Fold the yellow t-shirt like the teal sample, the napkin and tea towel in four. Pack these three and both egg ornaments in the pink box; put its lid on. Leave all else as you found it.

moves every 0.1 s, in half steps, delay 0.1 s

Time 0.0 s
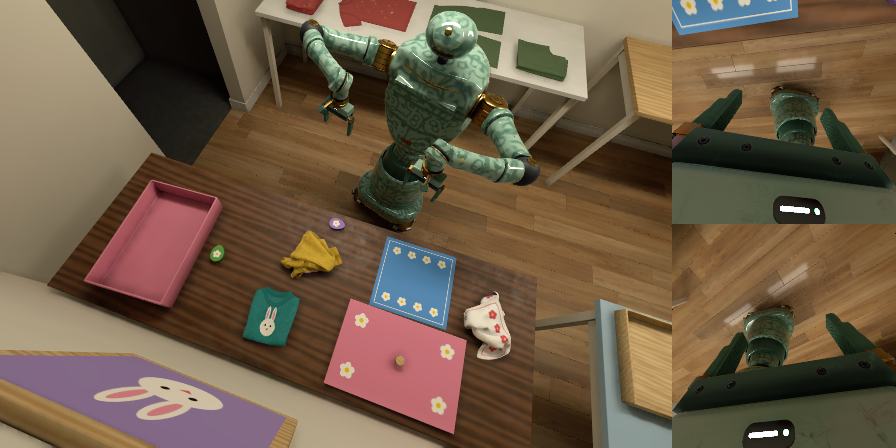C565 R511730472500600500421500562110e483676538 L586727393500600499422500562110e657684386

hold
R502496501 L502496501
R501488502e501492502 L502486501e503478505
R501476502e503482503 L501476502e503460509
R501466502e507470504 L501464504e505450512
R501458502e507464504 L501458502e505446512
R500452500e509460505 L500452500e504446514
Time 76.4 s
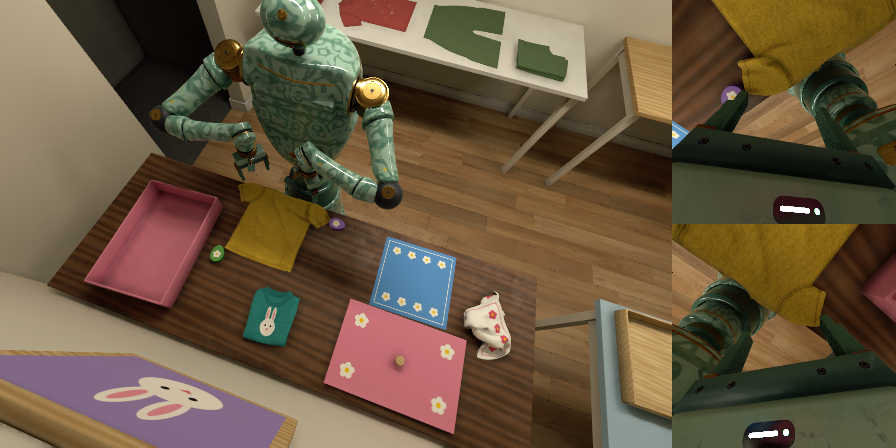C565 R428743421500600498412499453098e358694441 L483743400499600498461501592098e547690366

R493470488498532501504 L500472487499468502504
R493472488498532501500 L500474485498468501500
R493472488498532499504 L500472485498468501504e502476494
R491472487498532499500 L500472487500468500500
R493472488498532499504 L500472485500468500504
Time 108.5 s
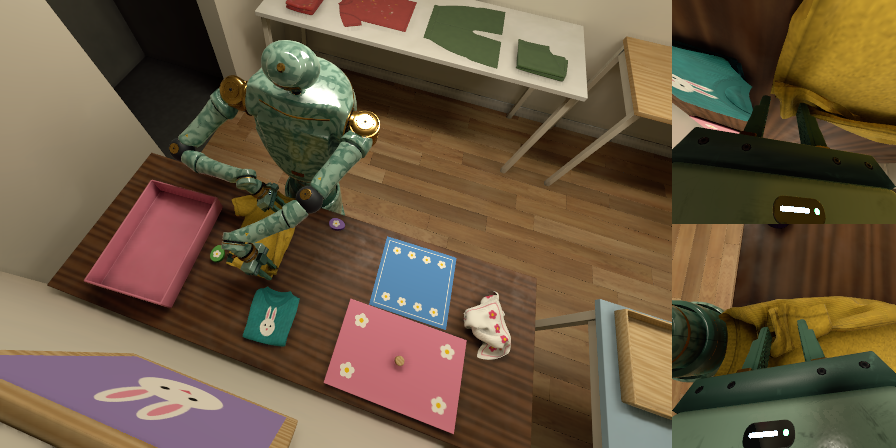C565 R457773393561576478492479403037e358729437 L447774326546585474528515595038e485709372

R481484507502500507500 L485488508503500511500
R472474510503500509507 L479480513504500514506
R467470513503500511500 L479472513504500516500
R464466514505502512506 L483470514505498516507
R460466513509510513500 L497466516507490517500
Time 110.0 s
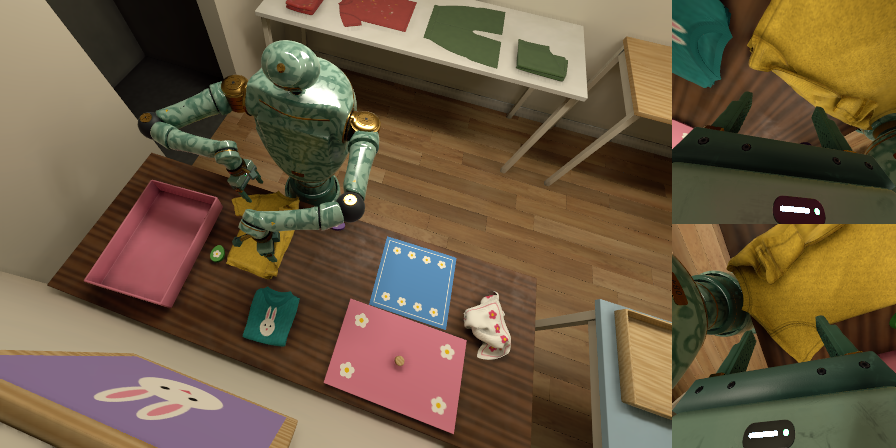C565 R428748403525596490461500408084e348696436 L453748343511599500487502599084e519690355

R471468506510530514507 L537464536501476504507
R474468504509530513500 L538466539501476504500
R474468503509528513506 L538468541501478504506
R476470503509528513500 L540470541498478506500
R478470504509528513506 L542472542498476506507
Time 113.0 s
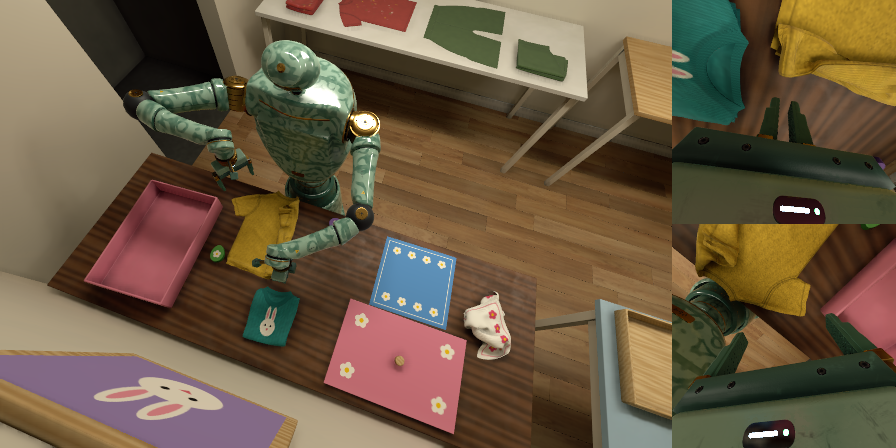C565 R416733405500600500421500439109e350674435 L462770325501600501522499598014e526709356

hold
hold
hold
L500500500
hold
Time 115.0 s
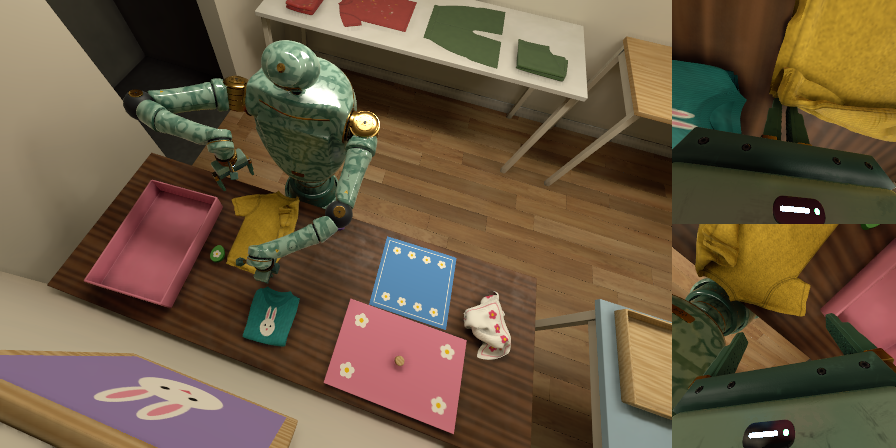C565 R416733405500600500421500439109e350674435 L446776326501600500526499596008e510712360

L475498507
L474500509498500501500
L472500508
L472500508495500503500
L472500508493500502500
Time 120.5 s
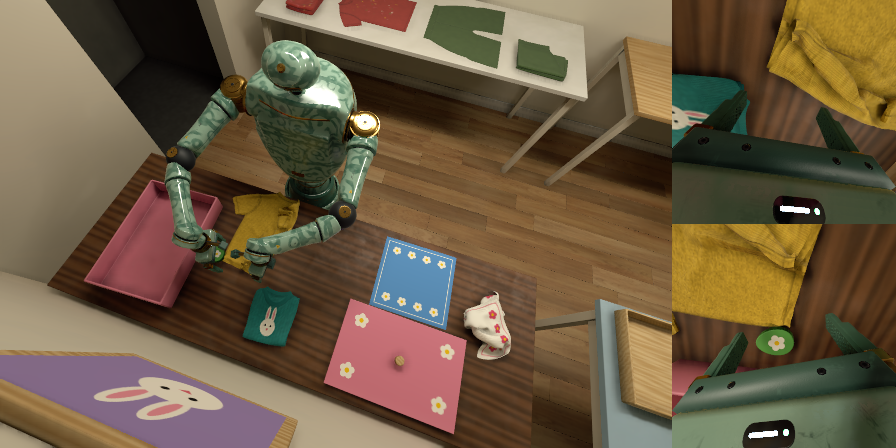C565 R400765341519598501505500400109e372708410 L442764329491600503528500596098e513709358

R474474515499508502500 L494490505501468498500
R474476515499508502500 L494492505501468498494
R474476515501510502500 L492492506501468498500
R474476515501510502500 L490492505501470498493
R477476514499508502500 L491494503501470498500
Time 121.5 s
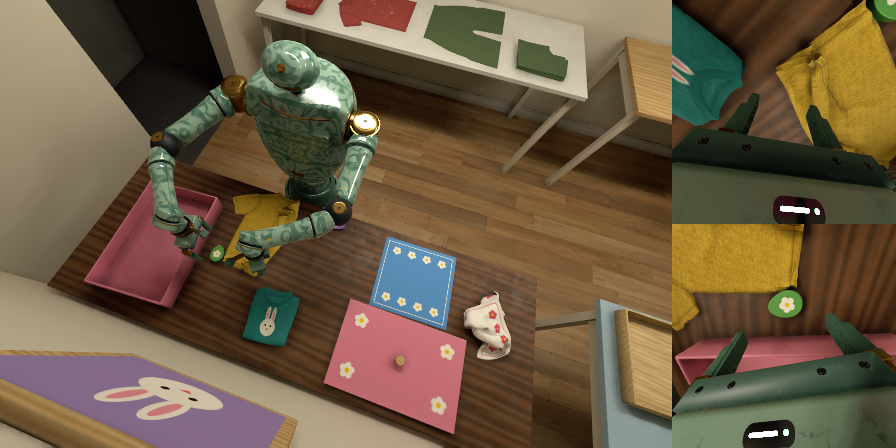C565 R387754349515599498490500401109e360702419 L437762331494600499470499595067e509704358

R480480517502510501500 L485498508503468503500
R480480519501510502500 L481500509503470505495
R481480521499510502500 L478500510503470505500
R483480522499510502500 L476500511503468505495
R483480522501510502500 L476500509503468503500
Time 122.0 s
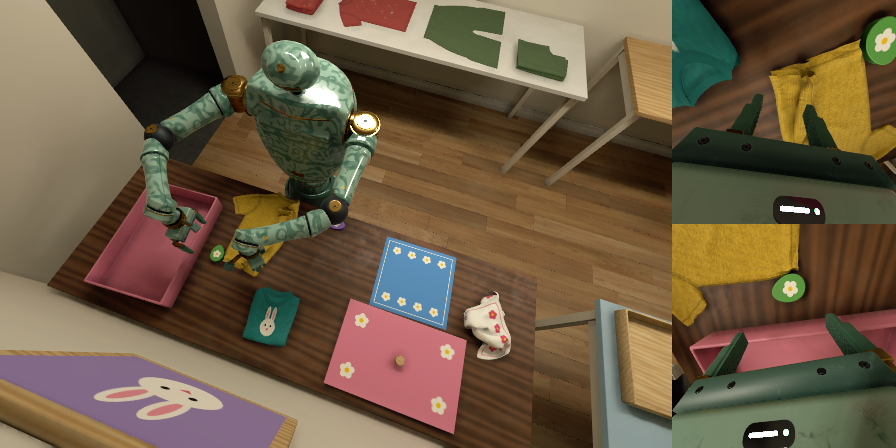C565 R382749353513599497481500402109e355699424 L433762333491600499446496584057e506704359

R483482522501512502500 L476502509503468503495
R483482522502512501500 L476502511503468505500
R485484521502510501500 L476502509503470505495
R488486519501510502500 L479502508503470505500
R488486517499510502500 L481504507503468505495
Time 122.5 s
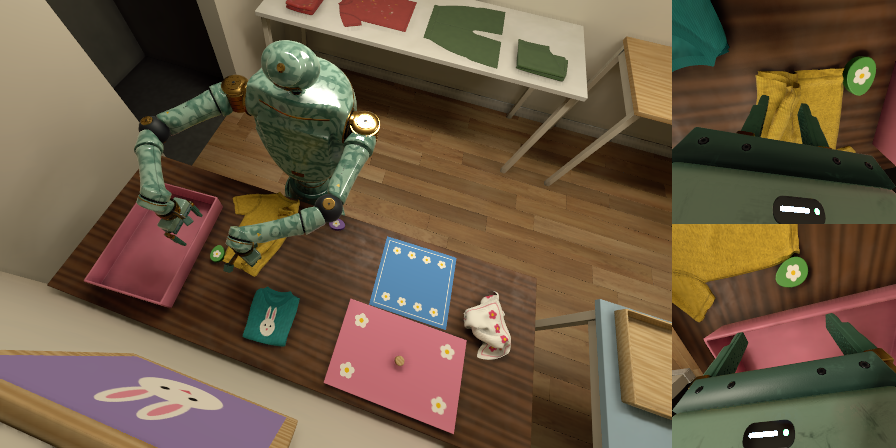C565 R377744359511599497471500404109e351695430 L426762336487599499422491562042e501704361

R490488514499510502500 L483504507505468506500
R490490512501510502500 L485504508505470506495e493494502
R496494507502510501500 L491504503503472505500
R499496504500508500500 L496504501501474502500
R499498504 L499510502501484502500
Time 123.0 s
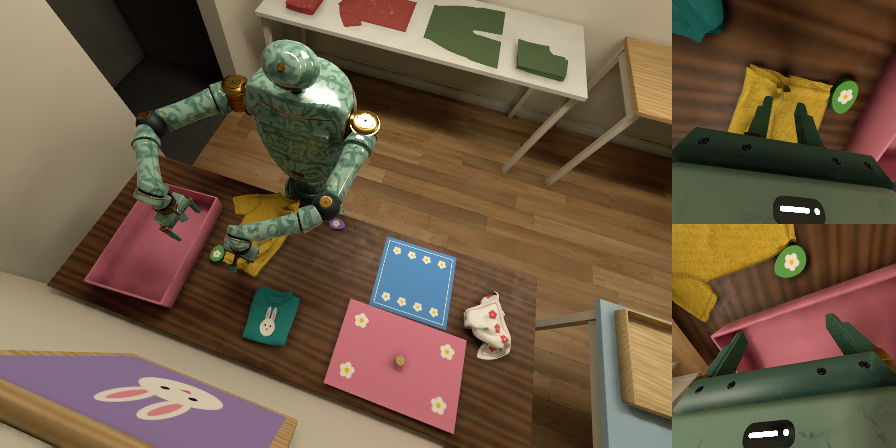C565 R375742362510599496461500408109e349693433 L422764337484599498408485537032e499703362

R499498502500502500500 L499516502
L502522501500498500500
L502526501
L499530502
L499530502
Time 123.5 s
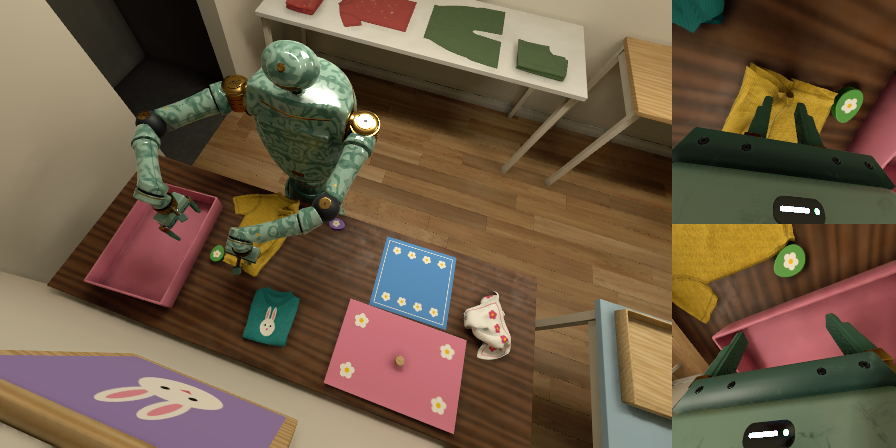C565 R375742362510599496460500408109e349693433 L422769337483599498407485532032e499706362

L502518501
hold
hold
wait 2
L500500500500500500492
hold
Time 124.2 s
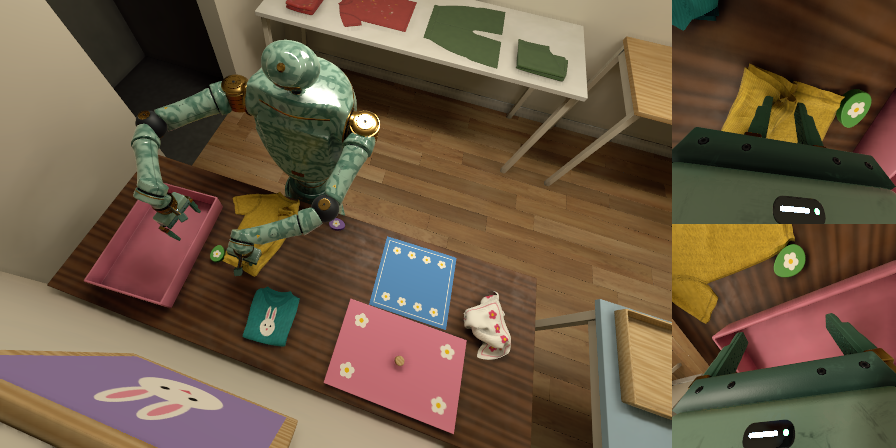C565 R375742362510599496460500408109e349693433 L422773337483599498407485532032e499708363

hold
hold
L499498502500500500490
L499498502500500500490
hold
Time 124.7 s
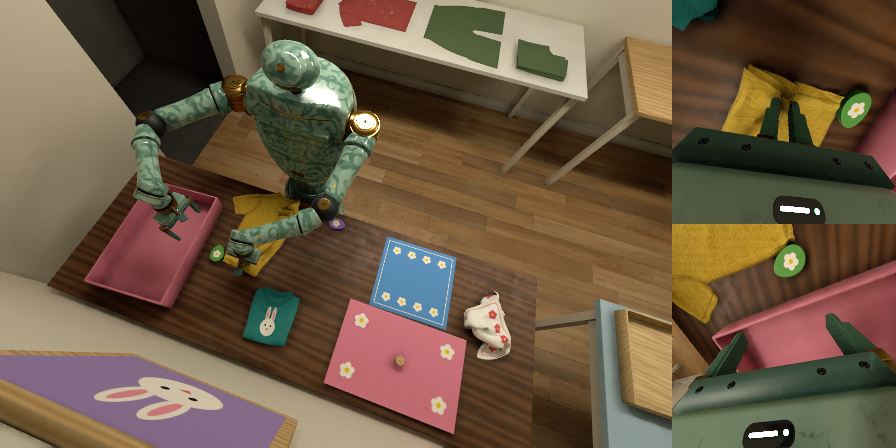C565 R375742362510599496460500408109e349693433 L422773337483599498407485532014e498708363

hold
L502498501500500500494
hold
L500500500500500500503
L500500500500500500495
hold
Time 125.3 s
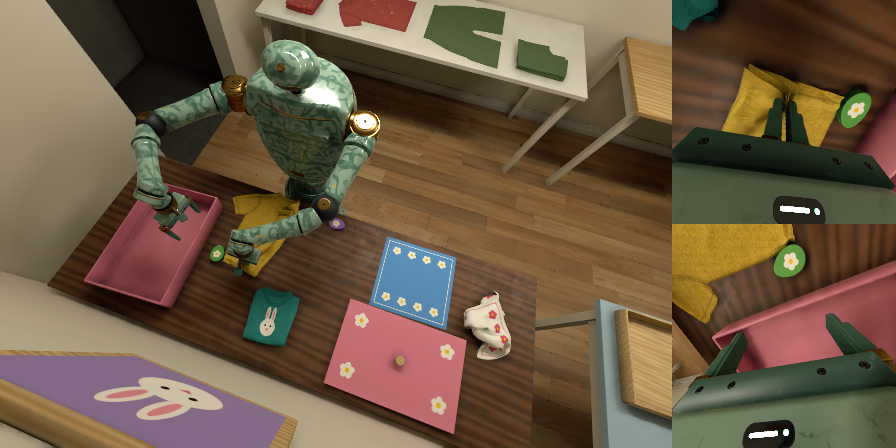C565 R375742362510599496460500408109e349693433 L422773337483599498407485532007e498708363

hold
hold
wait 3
R504498501 L507480498
R508498500 L512462495502502501500
R513498500 L519458491504502499500
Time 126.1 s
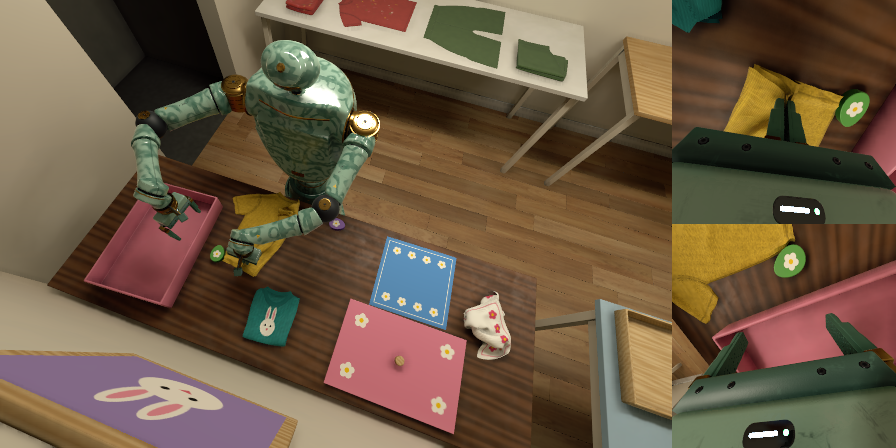C565 R375742362510599496460500408109e349693433 L422770336483599498407485532003e499707363

R515498498 L522464490
R515500498 L524472489502500499500
R517498499 L527480487504500501500
R519498500 L534488485505500504500
R521496498 L539492483507498504500
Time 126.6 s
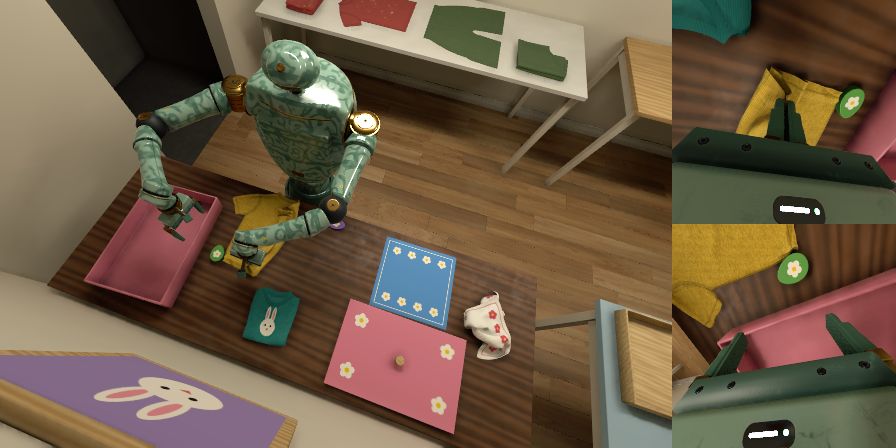C565 R379742361510599496460500408109e350693432 L429763333483599501407483533003e505703360

R524494497 L545494482507498504500
R526494497 L548494481506500506500
R528496498 L548494481506500506500
R528496498 L548496481506500506500
R526496497 L545500482506498508500
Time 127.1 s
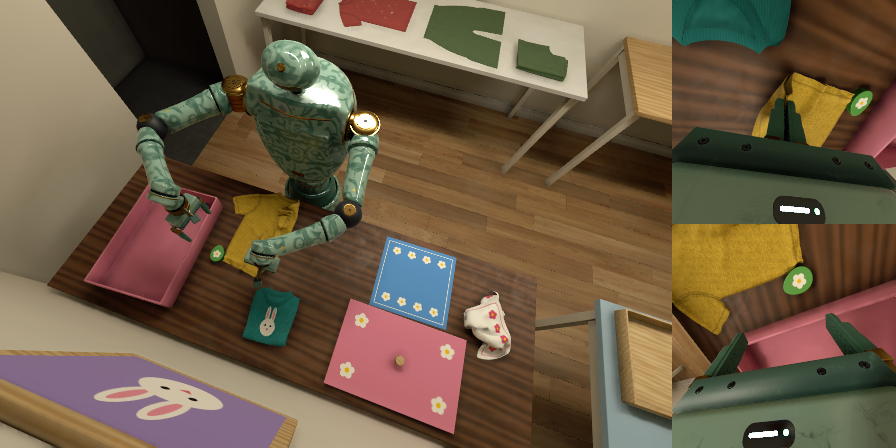C565 R385741360509599496460500408109e351692429 L439762328478597506408477531003e517704356

R528498498 L543504484506498508500
R528498498 L538510485503498509500
R528498498498500499500 L538516485503498509500
R528498498499500498500 L538522486503500509500
R527498500 L536522486505500512500
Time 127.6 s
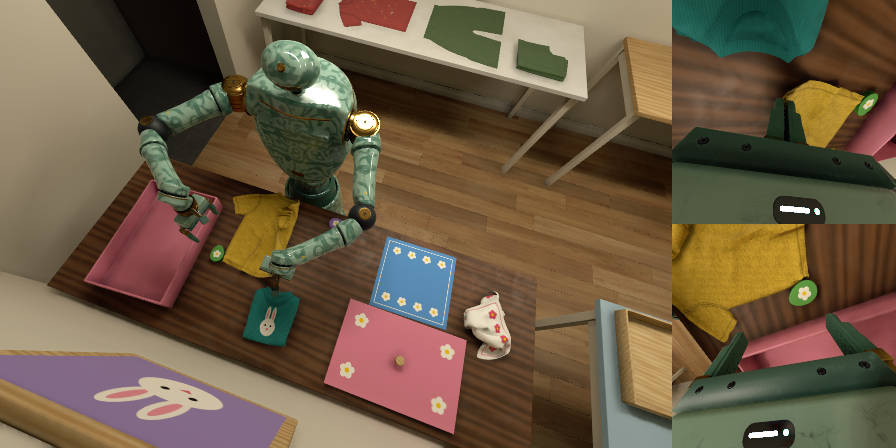C565 R393741360510599496460500408109e353692426 L452764323470595511410468528003e529708356

R525500499 L533524487505498512500
R523500499 L528520490503498509500
R521498498499500498500 L523520492503498509500
R519498500 L521516492503498509500
R516500501499500498500 L521516494502498507500
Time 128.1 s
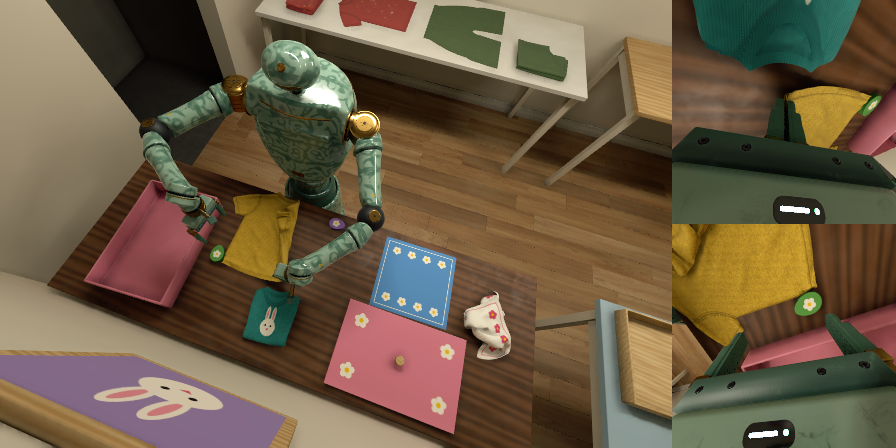C565 R399741359511599495460500408109e355692424 L459770320461591514413458526003e537713357

R517500499499500498500 L519516493502500507500
R517498499499500498500 L514516494503500509500
R515498500499500498500 L512516495504498507500
L506508500501498504500
L502500501499500502500
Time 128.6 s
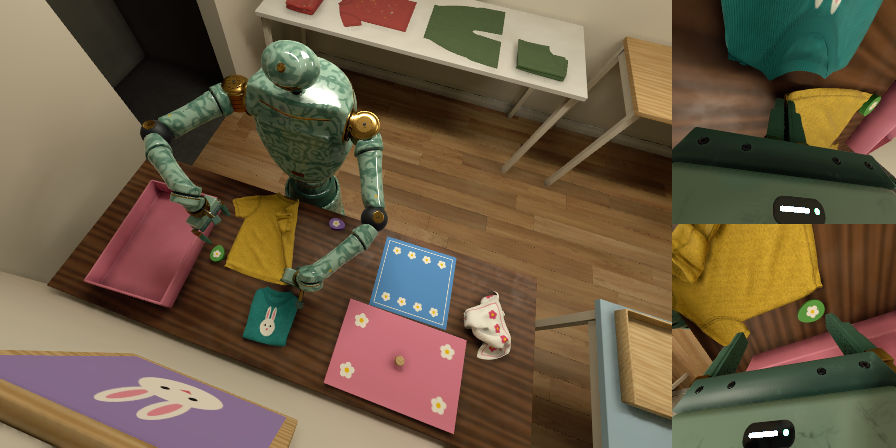C565 R403741359513599494460500408109e356692422 L463775318455588516415452524003e540717359

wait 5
L499498502
hold
hold
hold
hold
L497492503495498488500
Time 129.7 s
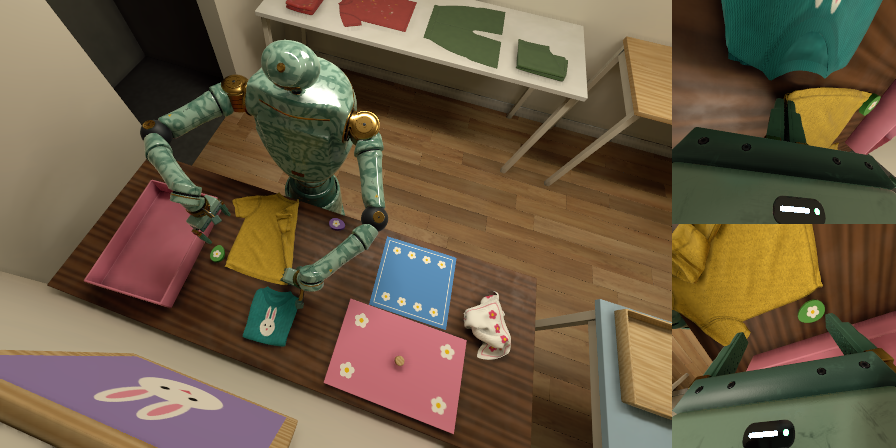C565 R403741359513599494460500408109e356692422 L463775318455588516416452524003e541717359

L493484504490498478500e483468486
L488480507487498473500
L488484507490498472500
L488488505490498472500
L486490504487498473500
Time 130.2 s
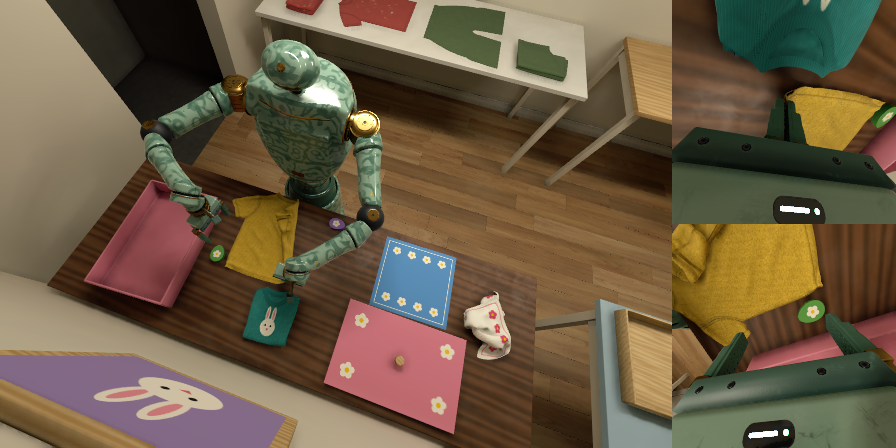C565 R403741359513599494460500408109e356692422 L461771319473596507407473526003e536711356

L486492506487498475500
L486494506487498475500
L484496505488500478500
L481496507488500478500
L481496507486498477500
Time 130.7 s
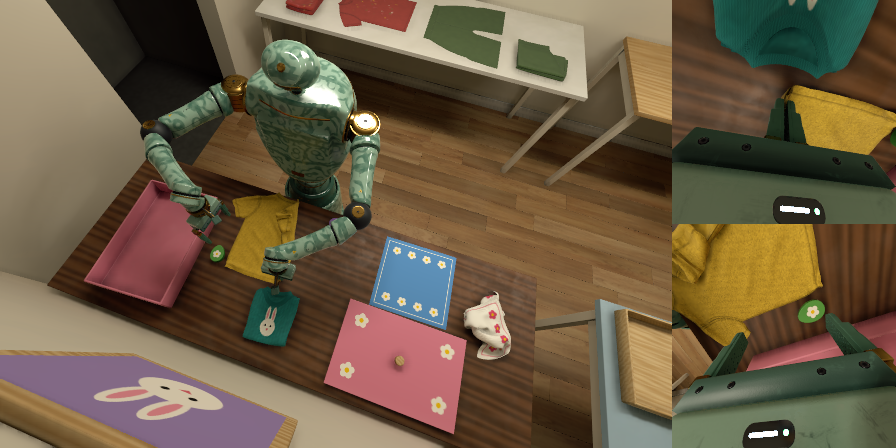C565 R403741359513599494460500408109e356692422 L456770321495600495404497526003e524705355

L481498507486500477500
L484500505489500476500
L484504505489500476500
L481506507488500478500
L483508507488502478500
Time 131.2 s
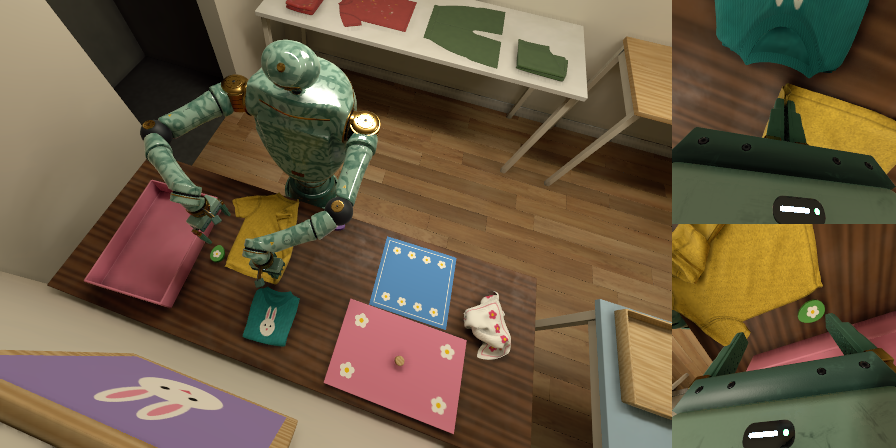C565 R403741359513599494460500408109e356692422 L452770322517597484405521525003e509703358

L486508506488502478500
L486508504487502479500
L486508504489502480500
L488510505489502480500
L491512503489502482500
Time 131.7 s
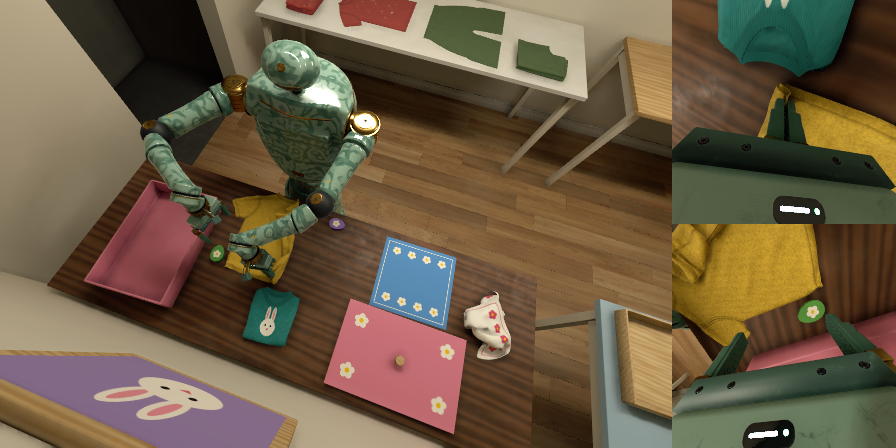C565 R403741359513599494460500408109e356692422 L448773323535590474412541523003e494705365

L491510503491502483500
hold
L498500501497500497500
L502498499498500499500
hold
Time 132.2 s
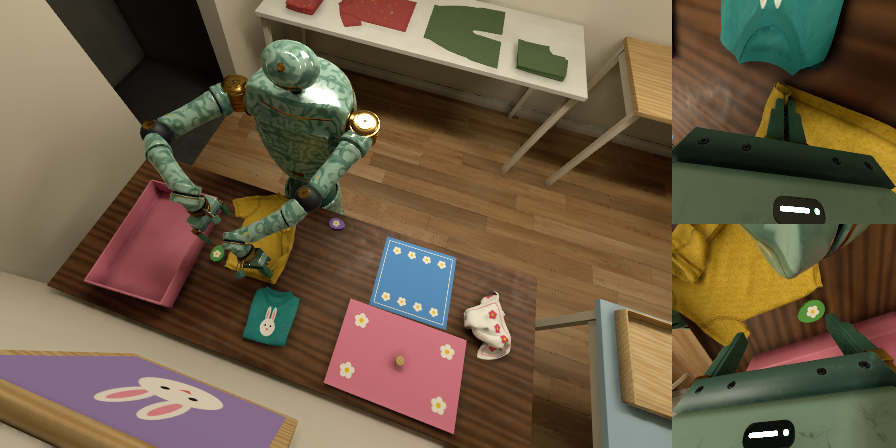C565 R403741359513599494460500408109e356692422 L446775324543585469416551521003e484708372

L499498502
L494498498499504502500
L491498495499508502500
L490496493499510504500
L489496495499508504500
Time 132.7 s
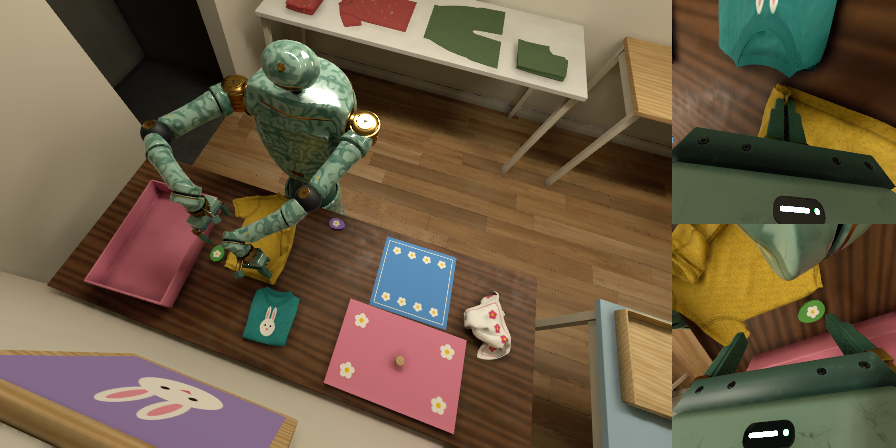C565 R403741359513599494460500408109e356692422 L445775323541585467417550524003e484708372

L489496495499508504500
L489498495499508504500
L495498496499506502500
hold
hold
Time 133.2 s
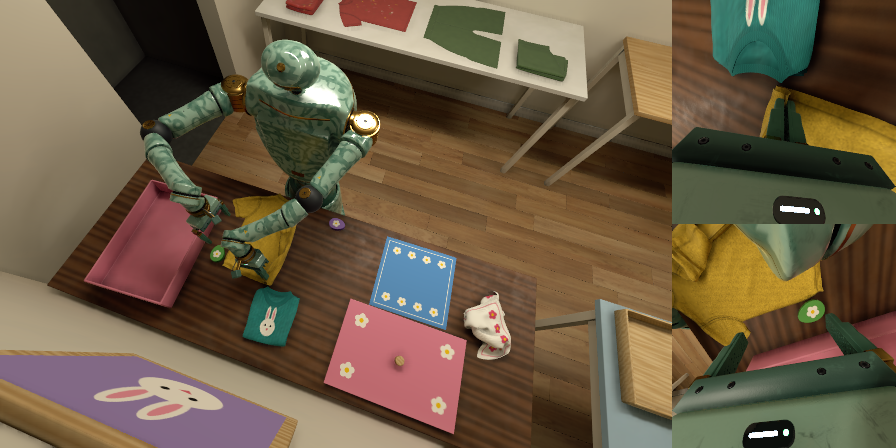C565 R403741359513599494460500408109e356692422 L442774322537586464417548529003e485707371

hold
L501500502500500500510
L503502503500500500521
L503502503
L501500504500500500505
L496490507501500502500
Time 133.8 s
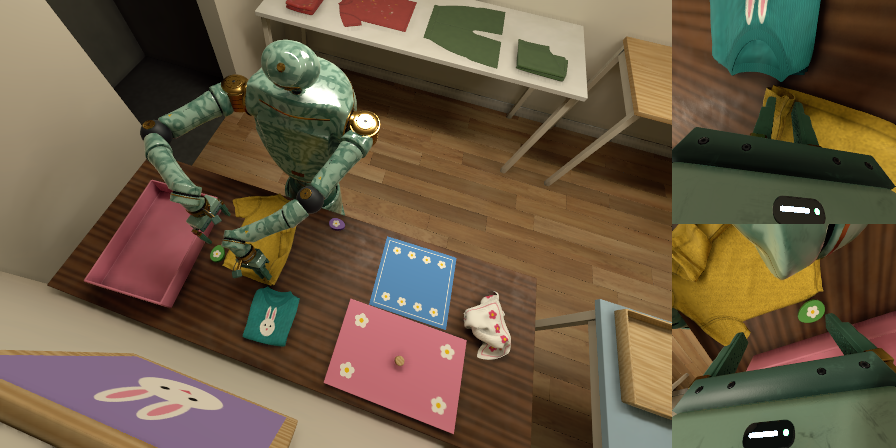C565 R403741359513599494460500408109e356692422 L443775322537586464417548529029e486707371

L491482508503500503504
L488472511503500503500
L488464513505500506507
R499498502 L492462512506502506500
R501498504 L499466516510506507509e528468477
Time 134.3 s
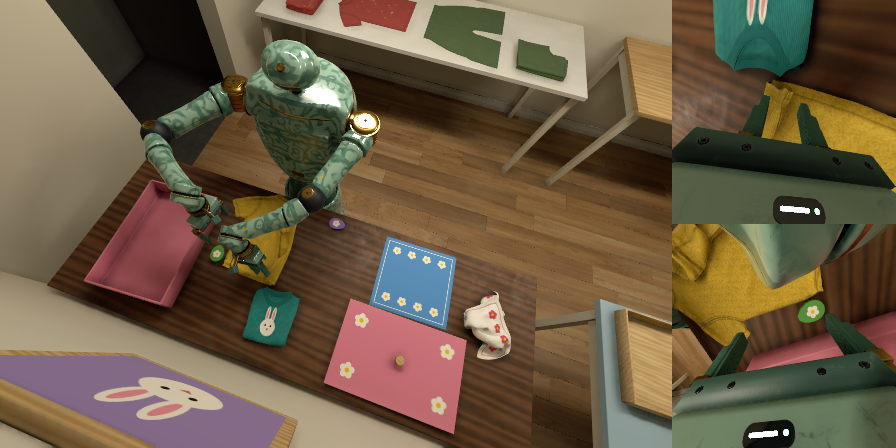C565 R403741359513599494460500408109e356692422 L440768324533588467415544530040e487704369

R498498514 L512464529513510512500
R497500522 L528462544518516516510
R497498530 L543464559520518517500
R496498534 L550466570522518517509
R495498536 L551470574522518517500
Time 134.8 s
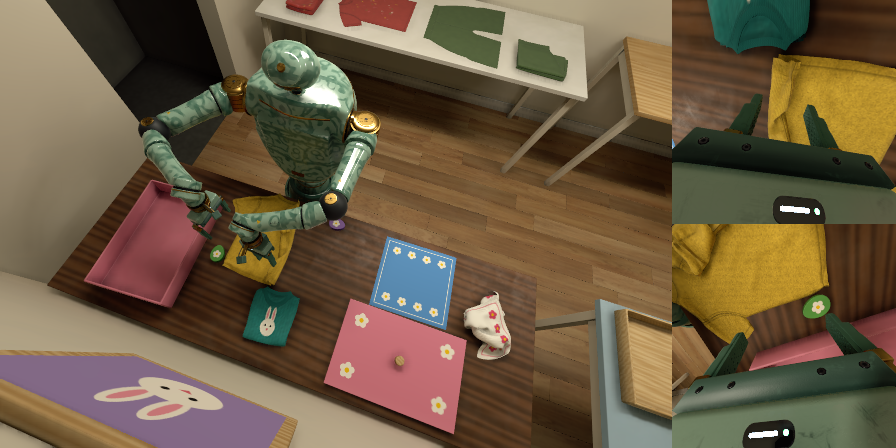C565 R402741364513599494460500408109e354692425 L446759335518595476416528547068e504695359

R498500535 L547478571521520515507
R499500531 L541488563517524512500
R501500525 L535496557512526508506
R502500521501502498500 L530500551509530505500
R502500521 L529502549505532504506
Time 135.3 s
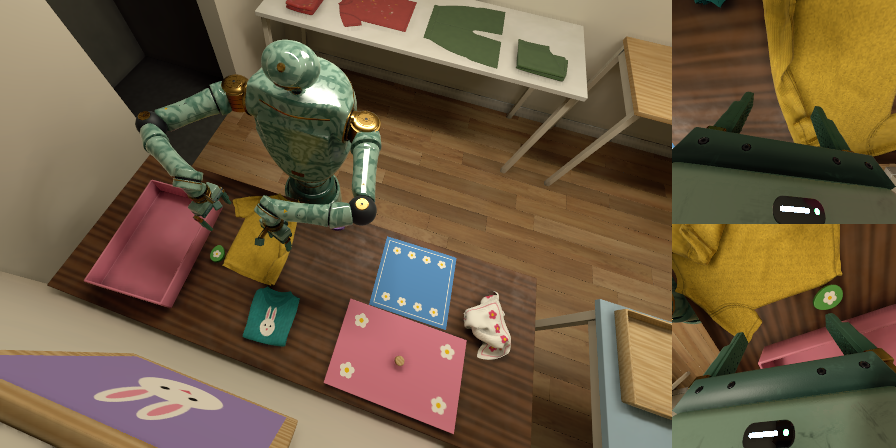C565 R402741372513599494460500408109e350692431 L457755352503599487426511566081e526693354

R502500521500502500500 L527502548505532504500
R502500521 L528502546505530504505
R502500520500502500500 L528504544505532504500
R502500520 L526506544506532502506e530522503
R503500518502502501500 L524508545506532502500
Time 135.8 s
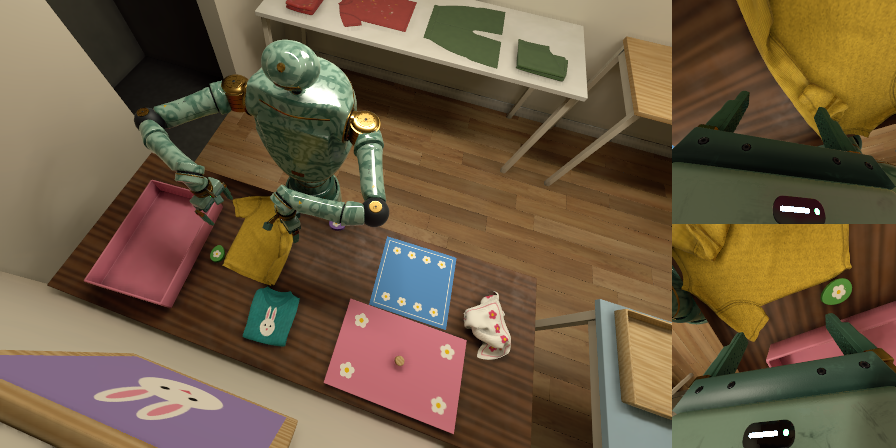C565 R402741377514599493458500409109e348692435 L465756364496600491449506586098e537696354

R501500517 L521508542503530503506
R504502516500502500500 L521512540503530503500
R504502516 L519514539505532504506
R504502514500502500500 L517518539505532504500
R503502511500502500500 L513518533503530505500
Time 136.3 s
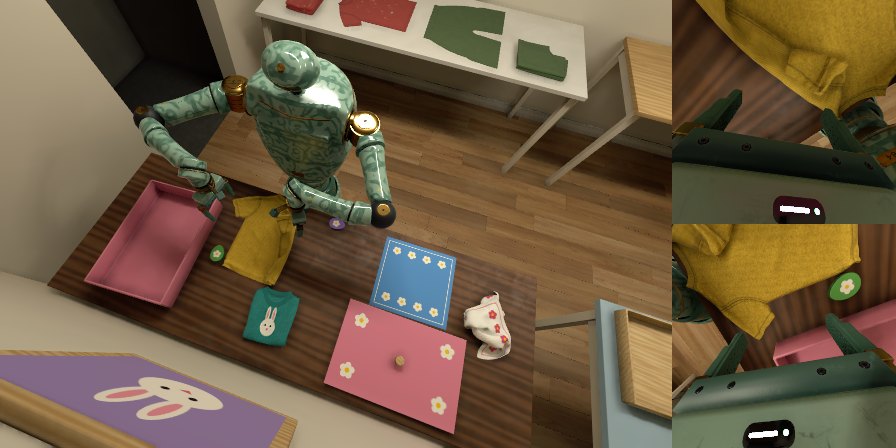C565 R403742381513599494457500410109e347692438 L470759374492600497476501597110e544702355

R501500509 L508512521501518502500
hold
hold
hold
hold
hold
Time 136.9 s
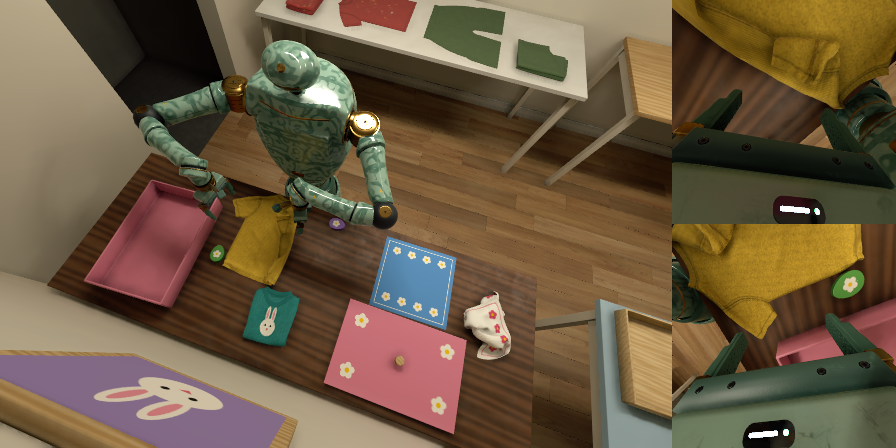C565 R403742382513599493456500410109e346692439 L472761378490600499486500599110e546706356

L496500501501488498493
L489500501501474496486
L487500500502468494500
L487500500500468494492
L489502501499468496500
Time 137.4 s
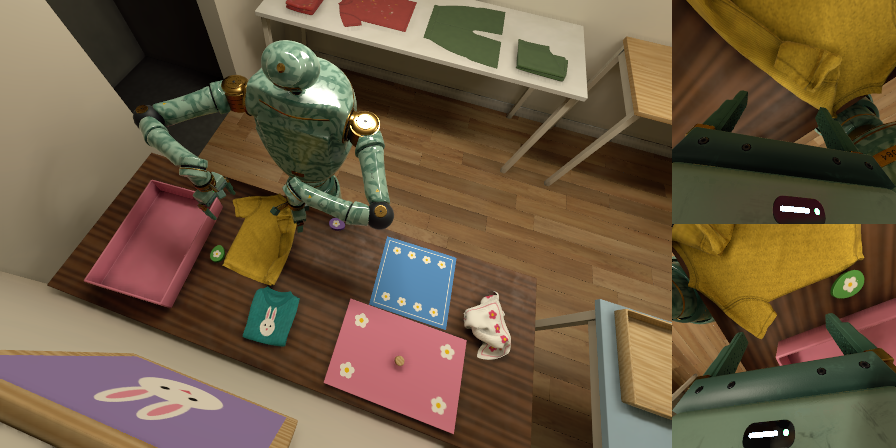C565 R403742382513599493456500410109e346692439 L470762378494600498469500595088e542704355

L489502501501470496493
L490502499502468494500
L489502501500468494493e478496497
L491504501499468496500e479496500
L493504502501470496492e482492499
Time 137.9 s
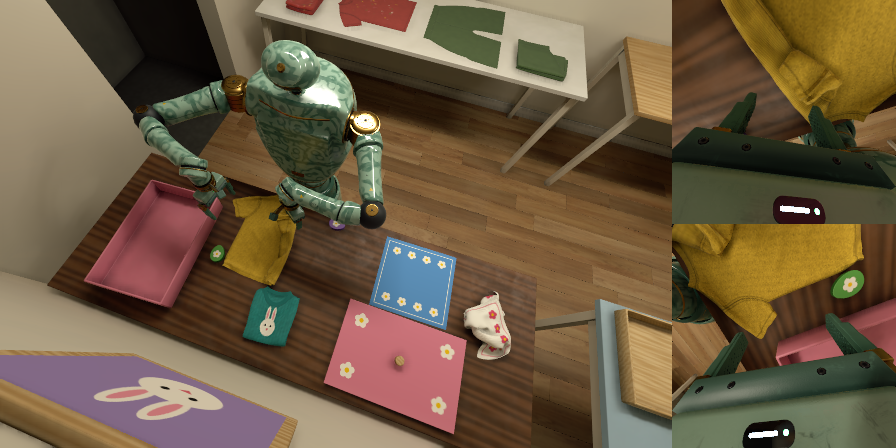C565 R403742382513599493456500410109e346692439 L467762378499600497443502582074e535701354

R502500501 L494502500501470496500
L493504502500470494493
L493504502500468494500
L493504502499468496495
L494504500499468498500
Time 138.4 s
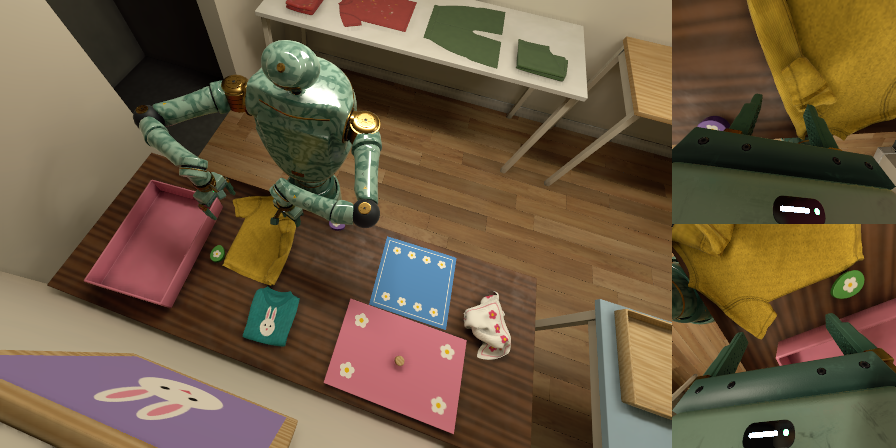C565 R403742382513599493456500410109e346692438 L465764378504600498421505562054e530699354

L494506500497468497495
L496508501497468497500
L496510501497470497494e487502500
L496510501496470499500e487504502
L496512501494468498495e487502502
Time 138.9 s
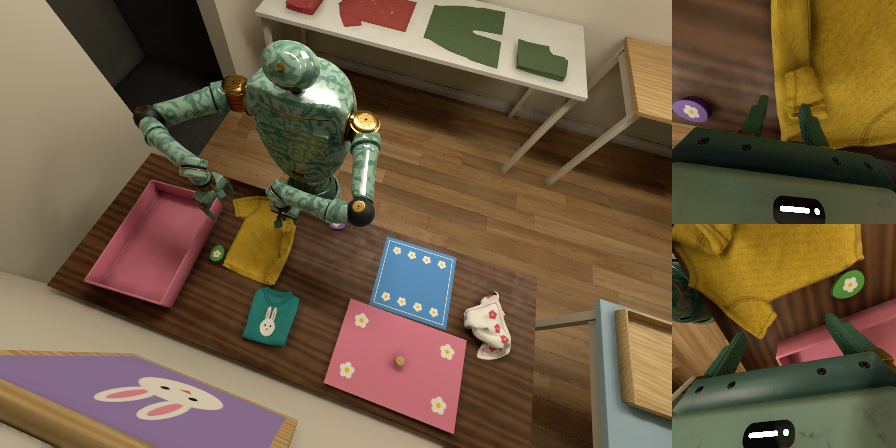C565 R403742382513599493456500410109e346692438 L463766378507600498408508539043e526697354

L498512501495468496500
L498514501497470497496
L498514499496472499500
L500514500496478499500
L501516502498486499500
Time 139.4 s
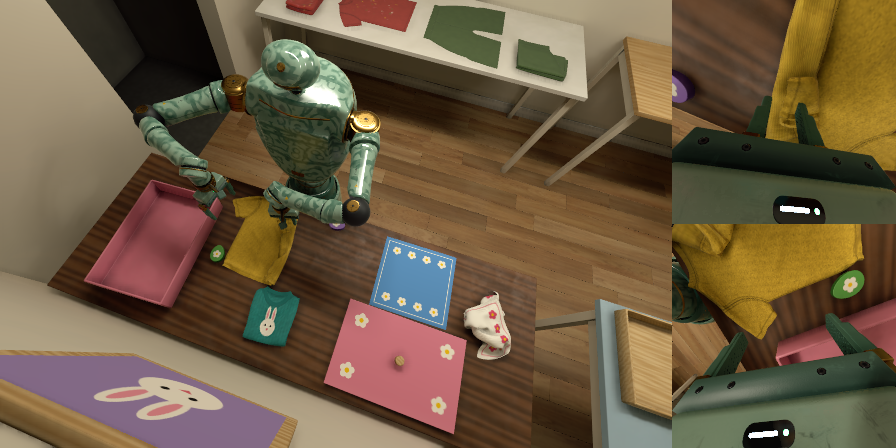C565 R403742382513599493456500410109e346692439 L462770378511599496401511509034e522697355

L501520502
L500522500
L500522500
hold
L501504502
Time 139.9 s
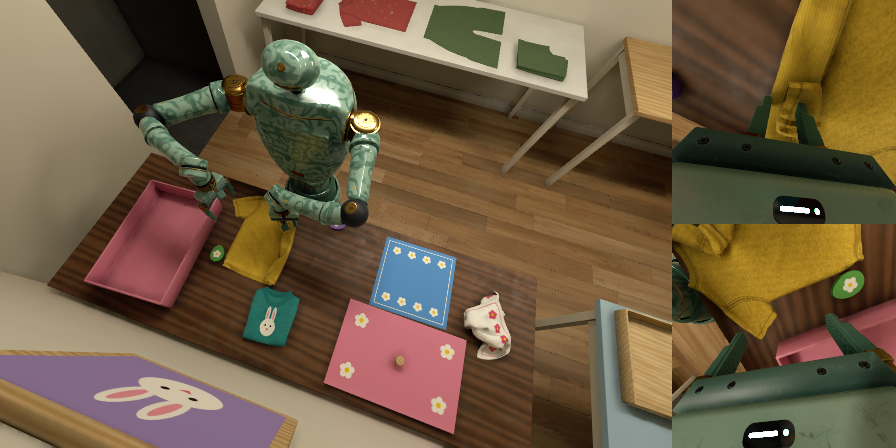C565 R403742382513599493456500410109e346692439 L462775378511599496401511505034e521700355

hold
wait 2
L500496500
L502492501
hold
hold
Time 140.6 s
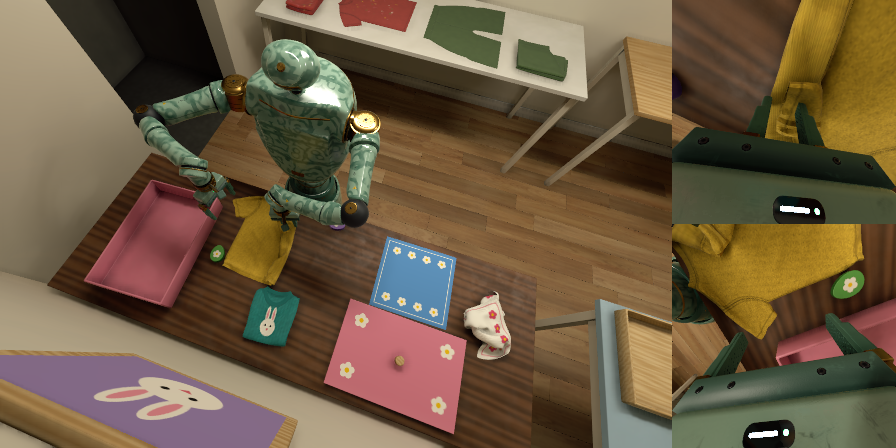C565 R403742382513599493456500410109e346692439 L463775378511599496401511505034e521700355

hold
L500498500500500500493
hold
hold
L500500500
L500500500500500500494
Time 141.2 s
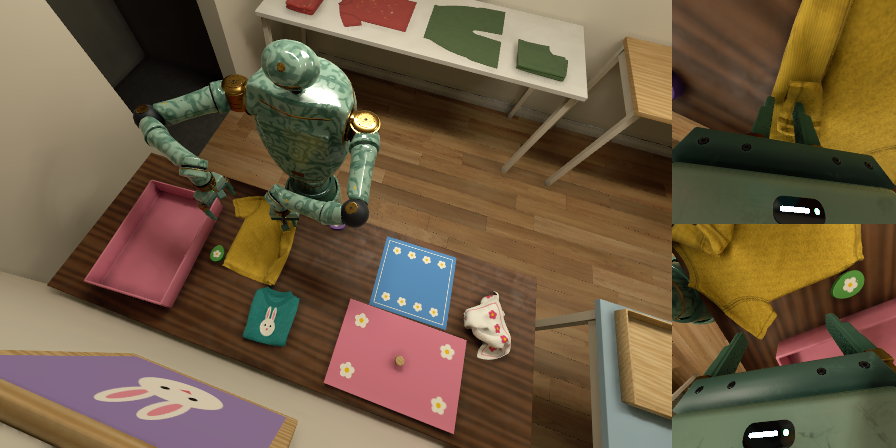C565 R403742382513599493456500410109e346692439 L463774378511599496401511505027e522700355

hold
hold
hold
L501500502500500500493
hold
hold
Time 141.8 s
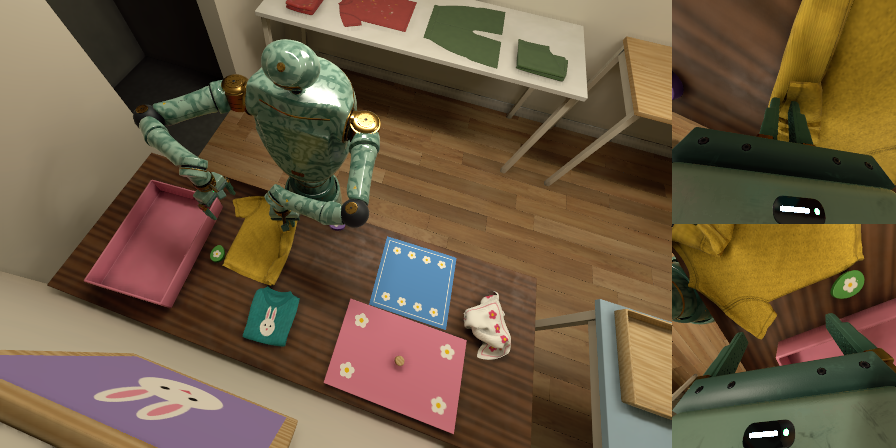C565 R403742382513599493456500410109e346692439 L463775378511599496401511505014e522700355

L500498500
L500498500500500500495
hold
L500500500500500500497
hold
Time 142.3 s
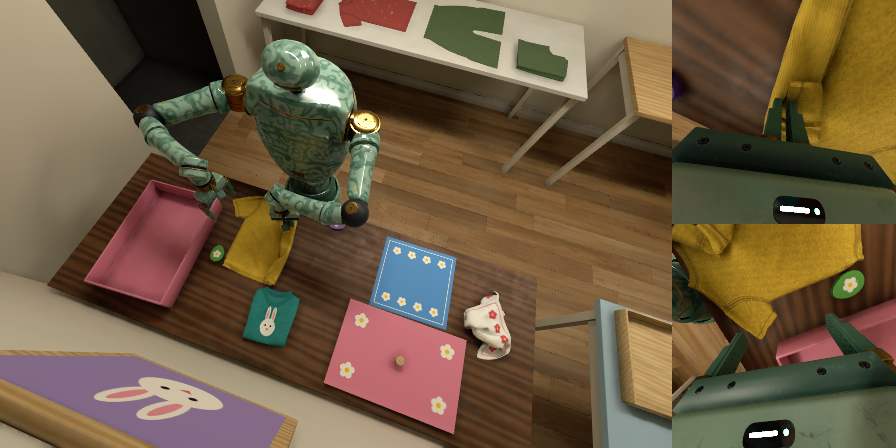C565 R403742382513599493456500410109e346692439 L463775378511599496401511505000e522700355

L499500502500500500508
hold
hold
hold
L502498501500500500495
hold
